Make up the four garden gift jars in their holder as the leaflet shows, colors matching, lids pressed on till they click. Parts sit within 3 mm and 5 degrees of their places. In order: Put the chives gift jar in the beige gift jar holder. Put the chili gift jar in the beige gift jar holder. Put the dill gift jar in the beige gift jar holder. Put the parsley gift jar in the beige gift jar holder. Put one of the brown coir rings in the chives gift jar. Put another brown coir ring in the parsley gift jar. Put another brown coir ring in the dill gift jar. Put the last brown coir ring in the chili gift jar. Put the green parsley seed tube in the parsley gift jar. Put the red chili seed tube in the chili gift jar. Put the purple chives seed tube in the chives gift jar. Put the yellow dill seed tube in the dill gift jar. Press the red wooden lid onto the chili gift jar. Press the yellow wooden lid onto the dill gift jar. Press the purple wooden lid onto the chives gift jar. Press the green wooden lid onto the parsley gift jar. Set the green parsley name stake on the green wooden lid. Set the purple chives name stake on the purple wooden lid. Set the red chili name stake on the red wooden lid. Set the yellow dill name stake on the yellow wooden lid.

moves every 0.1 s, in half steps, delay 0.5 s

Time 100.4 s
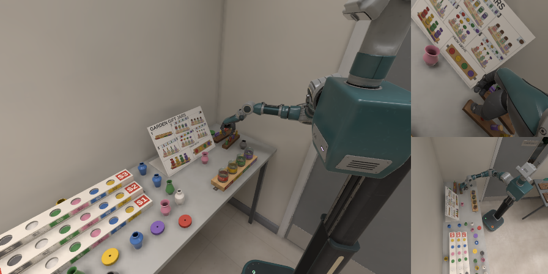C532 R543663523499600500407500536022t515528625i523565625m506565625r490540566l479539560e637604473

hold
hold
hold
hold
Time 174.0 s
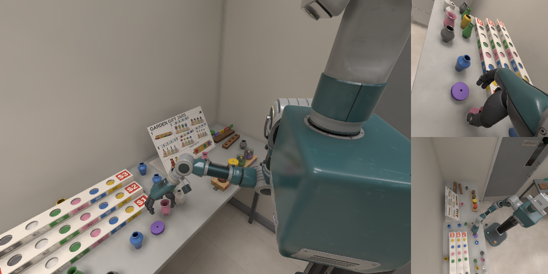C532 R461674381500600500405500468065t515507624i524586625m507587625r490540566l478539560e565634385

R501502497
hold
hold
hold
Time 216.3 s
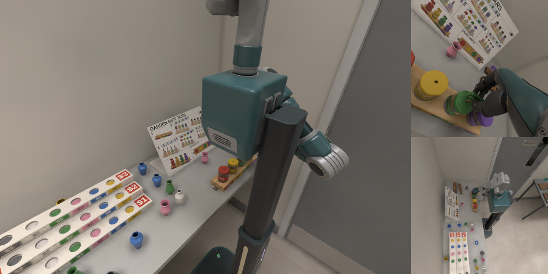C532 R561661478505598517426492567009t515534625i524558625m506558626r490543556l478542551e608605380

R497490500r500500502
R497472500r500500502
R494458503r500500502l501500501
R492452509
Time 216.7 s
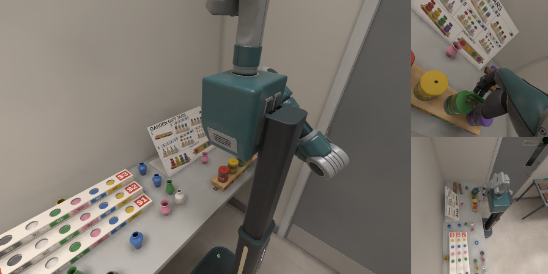C532 R561661478505598517426492567016t515531625i523562625m506562626r490540562l478540557e608605380

R484462529497500500500
R474482555l500499501
R463500580496500502500
R457512593493500502500e501562627
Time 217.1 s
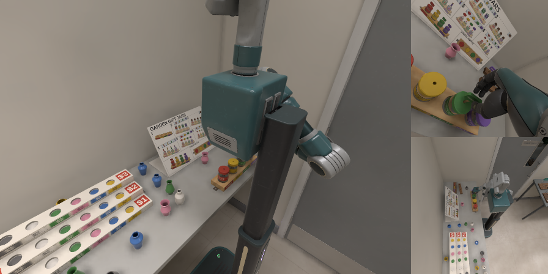C532 R561658478505598517426492567016t515531625i523562625m506562626r490540565l478540558e608604380

R453514600493500502500e500550637
R453516600493500502500e497536638
R453516600493500502500
R454516599493500502500
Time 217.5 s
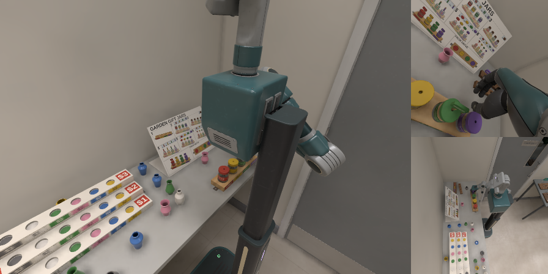C532 R557652485505599516426492567016t515531625i523562625m506562626r490540566l479539559e610608388

R453514600493500502500
R453514600494500503500
R454516601496502502500
R454516599496502502500
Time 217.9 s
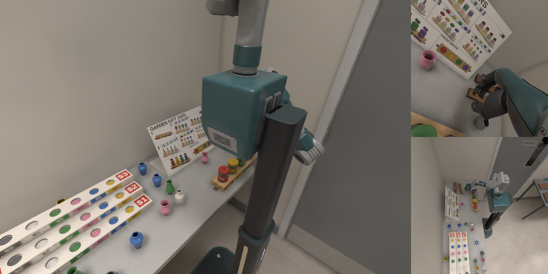C532 R549655505503599511426495567016t515531625i523563625m506562626r490540566l478539560e610619414

R455516597494500503500
R457518593494500503500
R464526578496500502500
R474538552
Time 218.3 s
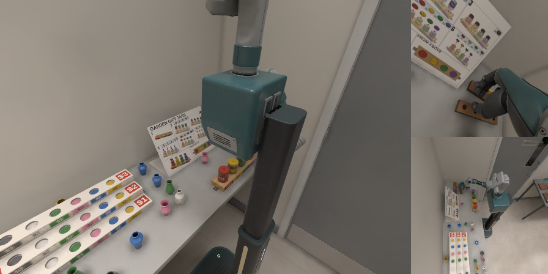C532 R540658526502600506426498567016t515531625i523563625m506562626r490540566l478539560e604623438

R487544523
R496540504501500501500
R500526497e484508497
hold
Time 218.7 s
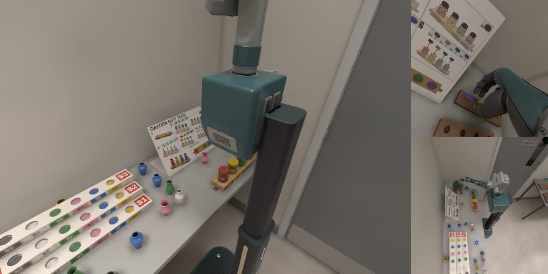C532 R531662546501600501427500568016t515531625i523563625m506562626r490540566l478539560e593622458

hold
hold
hold
hold
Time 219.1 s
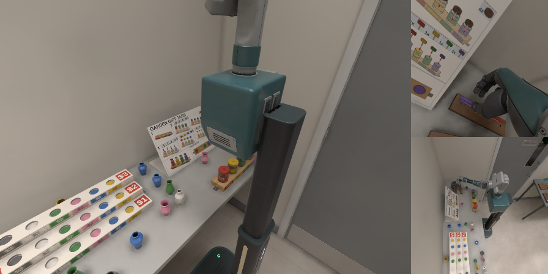C532 R529670551500600500427500568016t515531625i523563625m506562626r490540566l478539560e587622464

hold
R501498493
hold
R503496494
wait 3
R499522499500498500500t500499499m500501499
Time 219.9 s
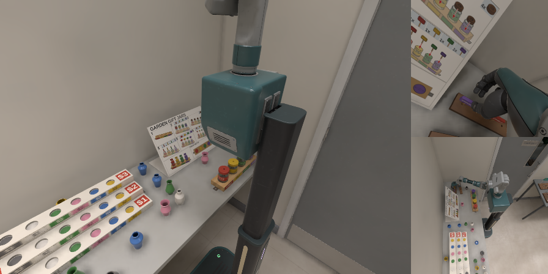C532 R529671551500600500427500568016t515531625i523563625m506562626r490540566l478539560e586623463

R497546500
R499554499500498500500t500499500m500501500
R499540499500498500500
R500520497
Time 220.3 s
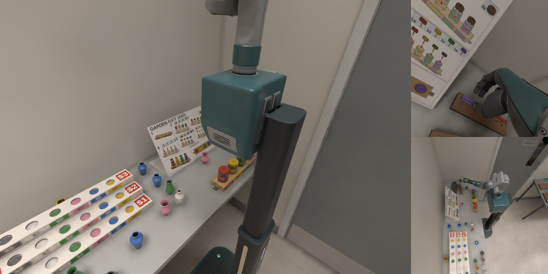C532 R529671551500600500427500568016t515531625i523563625m506562626r490540566l478539560e586623463

hold
hold
hold
Rt500503500i500498500m500497500
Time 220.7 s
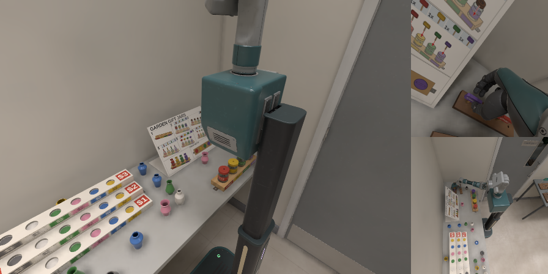C532 R529679551500600500426500567017t515530624i523563625m506563625r490540566l478539560e584624463

Rt500505500i500495500m500495500
Rt500505500m500494500
Rt500505500i500495500m500494500
Rt500505500i500495500m500494500
Rt500505500i500495500m500494500
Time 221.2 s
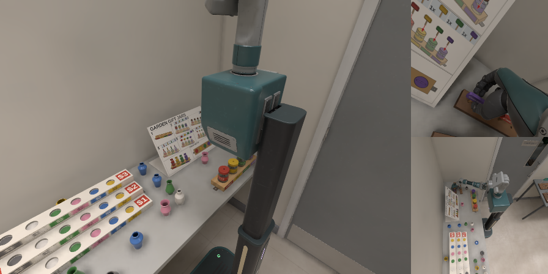C532 R529681551500600500426500567017t515530624i523563625m506563626r490540566l478539560e583624463

Rt500502499i500499499m500498499
Rt501510496i499497498m500496497r500500499l501501499
Rt502518493i499494497m499493495r500500497l501500497
Rt502521492i498491497m499491495l501500497
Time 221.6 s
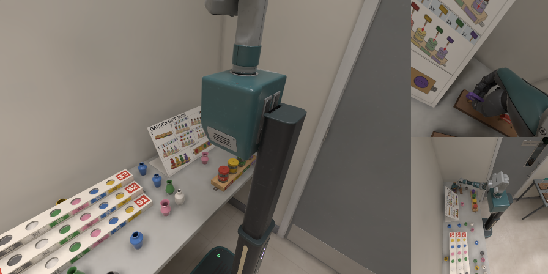C532 R529681551500600500426500567006t515536625i523558625m506557626r490540566l478539560e583624463

R500496497501500501500m499490495r500500497l501500497
R501492496506504508500r500500497l501500497
R503484494512508514500i498490496
R504470493r500500497l500500498
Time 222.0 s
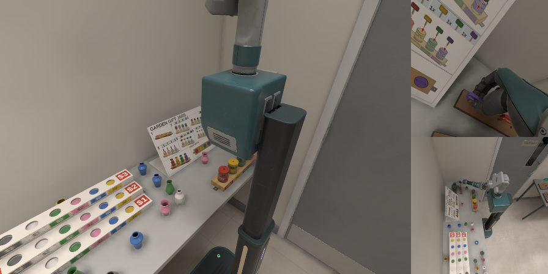C532 R529681551500600500426500567004t515536625i524556625m507555626r490540566l479539559e583624463

R505456491504502504500
R513448485r500501497l500501498
R524448468
R542452444
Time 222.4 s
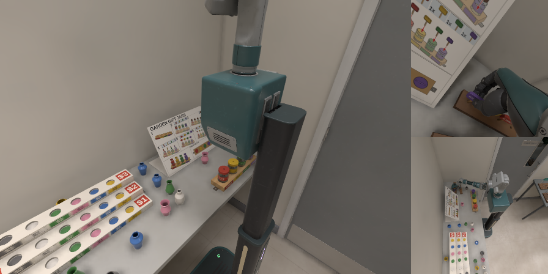C532 R529680551498600501426498567002t515538624i523555625m507554625r490540562l479539556e584625462

R559458426r500501499l500501499e562494435
R568466416
R569468414
R569468414r499501499l500501499
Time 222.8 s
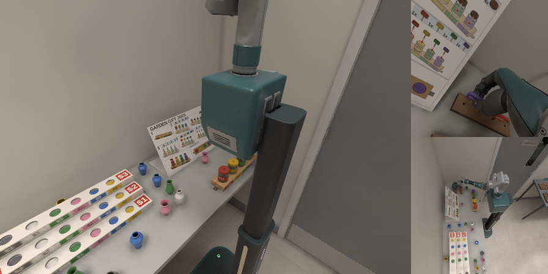C532 R530673550494600506428491569002t515538624i523555625m507554625r490540559l479539553e588625458

R568468416
R566468414
R568468416500498500500
R568468416e538464407
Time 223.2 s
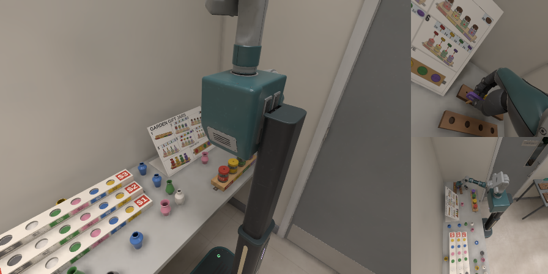C532 R540664537494600506428491569002t515538624i523555625m507554625r490541557l479541552e599624446

R568468416e531462406
R564470417
R561474423e510464412
R548494441e494480430
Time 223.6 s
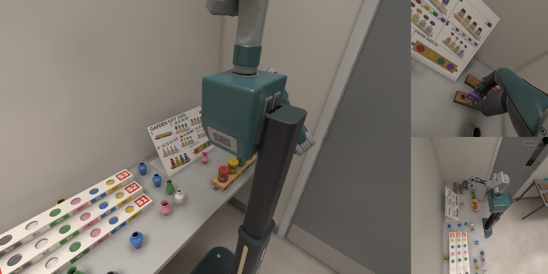C532 R554658520494600506428491569002t515538624i523555625m507554625r490542556l478542551e611618429

R531516460
R512530481
R503530494
R499520499
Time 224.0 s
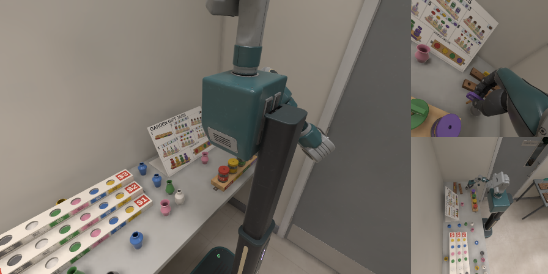C532 R568651504493600507428491568002t515538624i523555625m507554625r490542556l478542551e617611409

hold
hold
hold
hold
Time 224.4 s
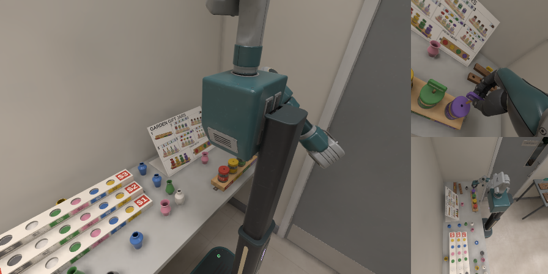C532 R575653494493600506428491568002t515538624i523555625m507554625r490542556l478542551e616608397

hold
hold
R494500503
hold
R494500503
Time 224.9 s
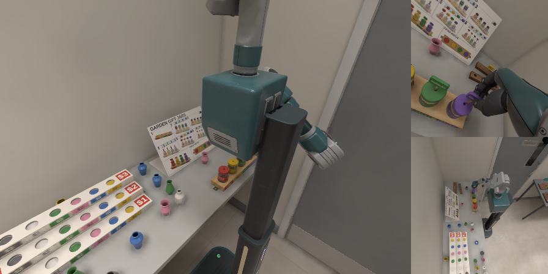C532 R575655494493600506428491568002t515538624i523555625m507554625r490542556l478542551e615608397

hold
R497500500
hold
R497502500499498499500
R496506499494492497500
R496508499493490496500
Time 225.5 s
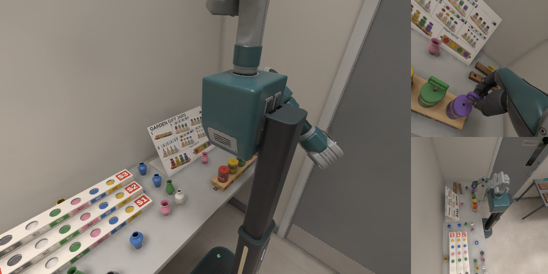C532 R575655495493600506428491568002t515538624i523555625m507554625r490542556l478542551e615609398

R497506500496492496500
hold
hold
hold
hold
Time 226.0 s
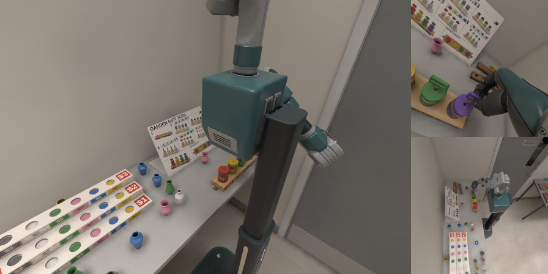C532 R575656495494600504425493566002t515538624i523555625m507554625r490542556l478542551e616608399

R496500499
R496502499
R496504499
R497508500
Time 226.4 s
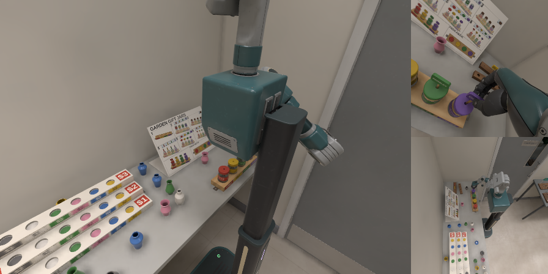C532 R575657495495600502424495565002t515538624i523555625m507554625r490542556l478542551e617608401

R497516500
R497522500
R496518499
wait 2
R499500499
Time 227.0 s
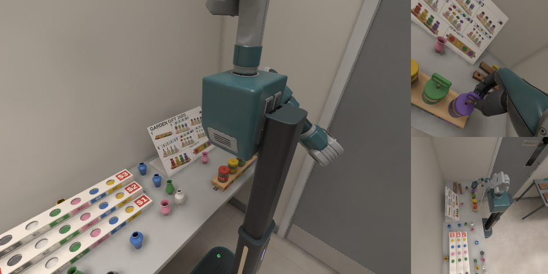C532 R575658495495600502424495565002t515538624i523555625m507554625r490542556l478542551e617608401

hold
hold
Rt501514495i499493498m499493497r500501500
Rt500505498i500498499m500498499
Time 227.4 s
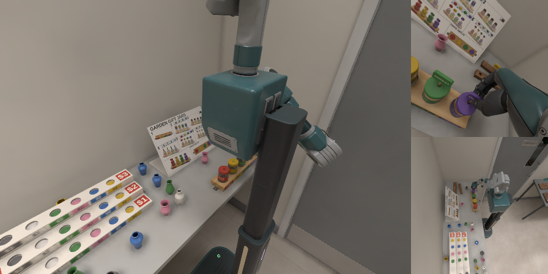C532 R575661495495600502424495565002t515538624i523555625m507554625r490542556l478542551e616609401

Rt500499500i500501500m500501500r500499500
Rt500499500m500501500r500499500
Rt500499500i500502500m500502500
Rt500498500i500502500m500502500
Rt500495500i500505500m500506500r500500501l500499501
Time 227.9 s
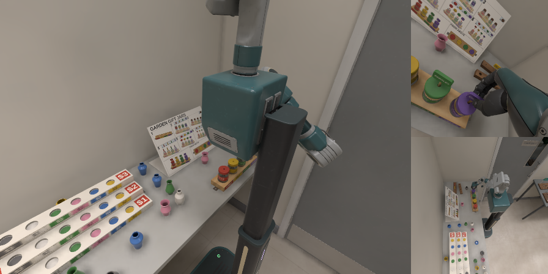C532 R575661495495600502424495565002t515538624i523555625m507555625r490542556l478542551e616609401

Rr500498503
Rt500497500r500499506l501498505
Rl501499504
R497496500r500500503
R497480500r500500502l501499503
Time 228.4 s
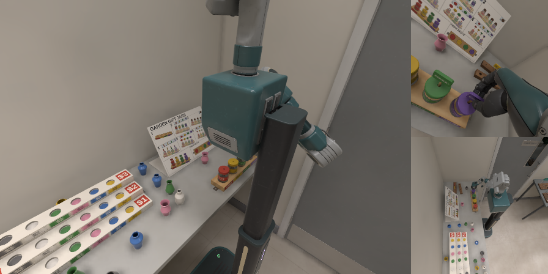C532 R575661495495600502424495565007t515535624i524558625m507557626r490542556l478542551e616609401

R497462500r500500502
R495452506r500500502l500499503
R491454519r500500502
R481472545r500500502
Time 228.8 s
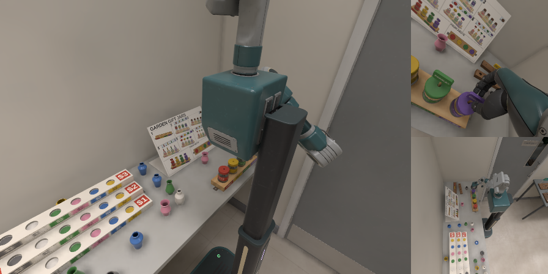C532 R575661495495600502424495565016t515531624i524562625m507562626r490540562l479540555e616609401

R471492571499502499500
R462508593
R460514601500502497500
R460516604500502497500
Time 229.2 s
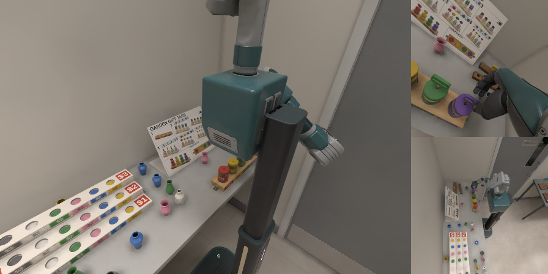C532 R575655495496600502424495565016t515531624i524562625m507562626r490540564l479539558e618607401

R460516604500502497500
R460516604e465514611
R458516603500502497500e460510607
R458516603
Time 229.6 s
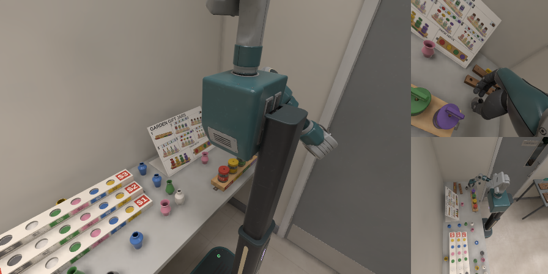C532 R570652508496600502424496565016t515531624i524562625m507562626r490540566l478538559e619610416

R458516603501502499500
R460516604501502499500
R461514603
R461516600501502499500
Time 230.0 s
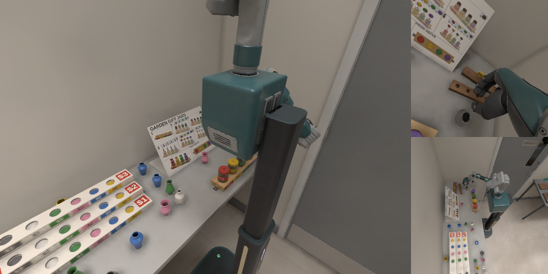C532 R563656529497600501425498566016t515531624i524562625m507562626r490540566l478538559e615613439

R462520593
R470532570501502499500
R481544539
R491544513
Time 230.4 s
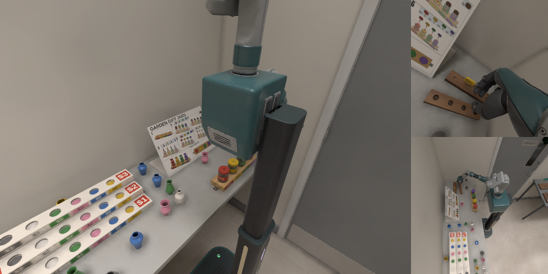C532 R555659550499600500426499567016t515531624i524562625m507562626r490540566l478538559e605613460

R497532500
R498516496
R498506496
hold
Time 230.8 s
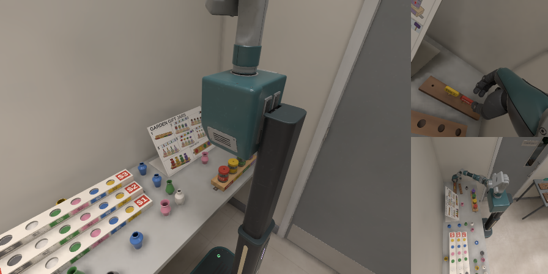C532 R548664569500600499427500568016t515531624i524562625m507562626r490540566l478538559e592610477

hold
hold
hold
hold
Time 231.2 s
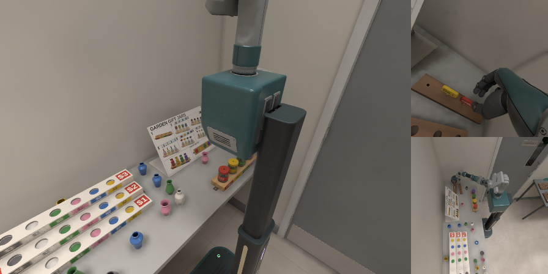C532 R547671572500600500427500568016t515531624i524562625m507562626r490540566l478538559e587611478

R503496494
R504496493
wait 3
R500520497500498500500i500501500
R500542497500496500500
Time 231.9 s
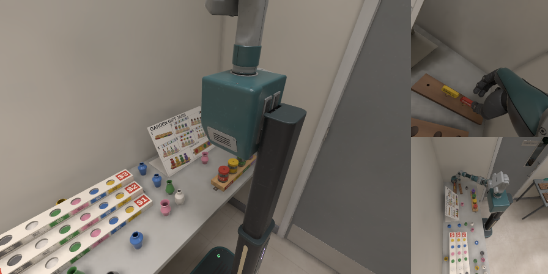C532 R547671572500600500427500568016t515531624i524562625m507562626r490540566l478538559e587612478

R498548496
R500538497
R500520497
hold
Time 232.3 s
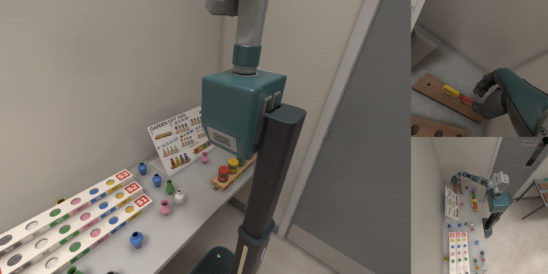C532 R548671571500600500427500568016t515531624i524562625m507562626r490540566l478538559e588612478

hold
hold
Rt500505500i500495500m500494500
hold
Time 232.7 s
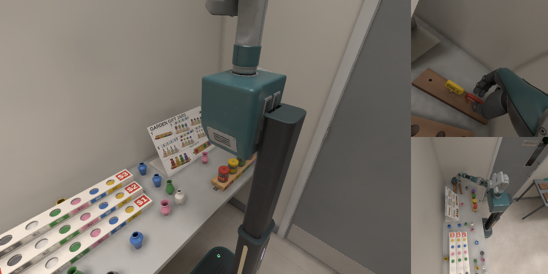C532 R548679571500600500425500567016t515531624i524563626m507562626r490540566l478538559e583613479

Rt500505500i500494500m500494500
Rt500505500i500494500m500494499
Ri500494500m500494499
Rt500501499i500498499m500498499
Rt501509497i499496498m499496498r500500499l500501500
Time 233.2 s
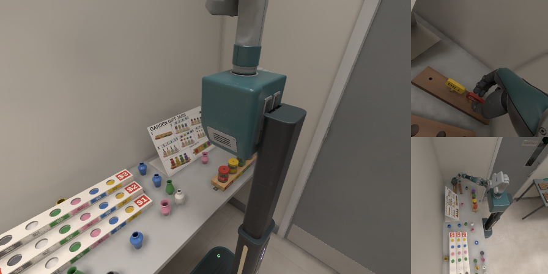C532 R548680571500600500425500567015t515532624i524562626m507561626r490540566l478538559e583613479

Rt502517493i498494497m499493496r500500497l501501498
Rt503522491i498491496m499491495
Rt503520492r500500497l501501497
R500494494503502506500t502519493m499490495r500500497
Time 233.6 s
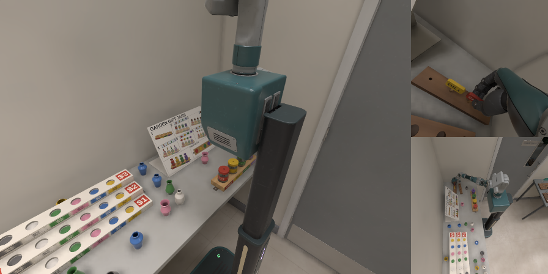C532 R548680571500600500426500567004t515536625i524555626m507554626r490540566l478538559e583613479

R503488494511506512500l500500498
R504476493512506514500r500500497l500500498
R503462494
R500444494503502503500r500501497l500501498
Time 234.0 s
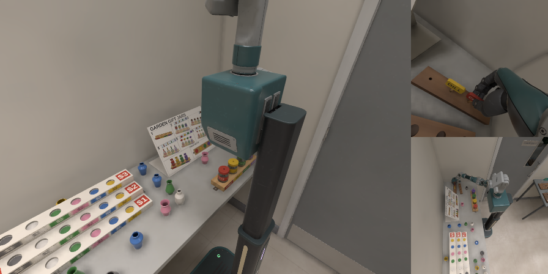C532 R548680571500600500426500567002t515538624i524555625m507554625r490540564l479539558e583613479

R497432489500502500500
R491422471500506500500r500501498l500501498
R482420449500512500500
R472432424500516500500e541512448
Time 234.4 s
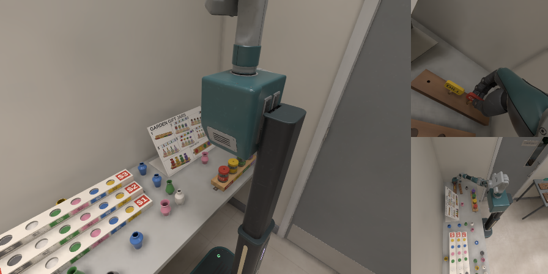C532 R548679571494600505428492569002t515538624i524555625m507554625r490540561l479540555e585615475

R464452406499520501500r500501499l500501499e528526436
R459472396499522501500e513536429
R456480393497522500500e502538426
R458482395500524500500r499501499
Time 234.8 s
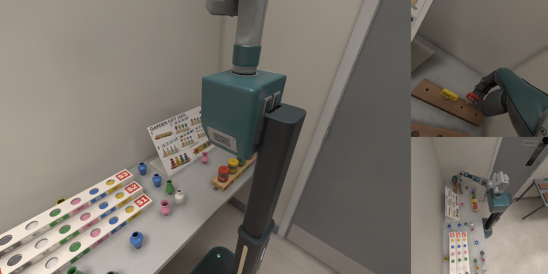C532 R547666569493600506429491570002t515538624i524555625m507554625r490541558l478541553e592614472

R458482395500524500500
R460484402499522501500
R466484415497518500500
R473488435499514499500
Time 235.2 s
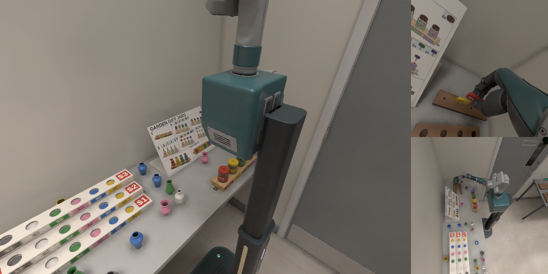C532 R540655552494600507439490579002t515538624i524555625m507554625r490542557l478542551e599618459

R481494453499510499500
R489496471
hold
R498498496500500500500
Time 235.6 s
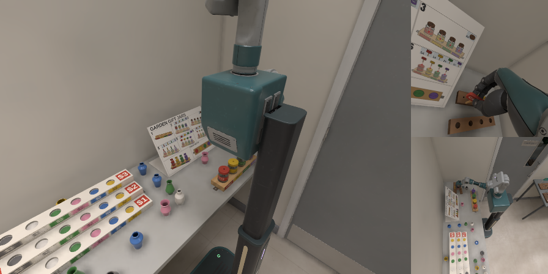C532 R532652532495600508453490587002t515538624i524555625m507554625r490543556l478542551e596626444

hold
hold
hold
hold
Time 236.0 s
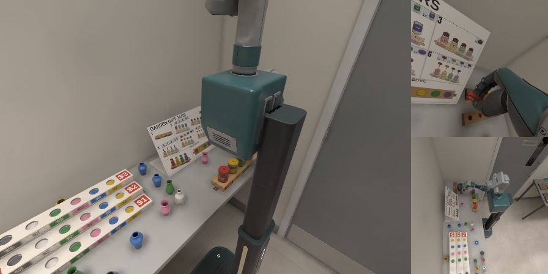C532 R528650522496600508459491591002t515538624i524555625m507554625r490543556l478542551e593629437

hold
R500500500
hold
R499500499
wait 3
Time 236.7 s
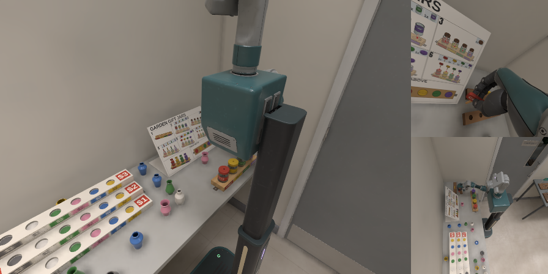C532 R527650522496600508459491591002t515538624i524555625m507554625r490543556l478542551e593629437

B496499506
B488497516
B478494530
B469491541
B462489552
B455486561
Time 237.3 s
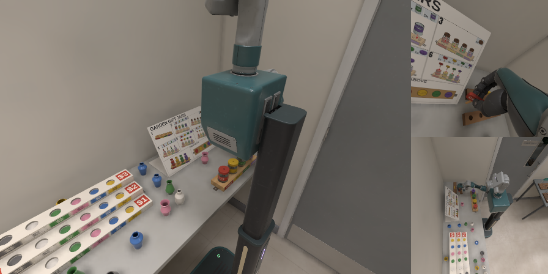C532 R527650522496600508459491591002t515538624i524555625m507554625r490543556l478542551e592629437

B450484570
B445482576
B442481581
B439480584
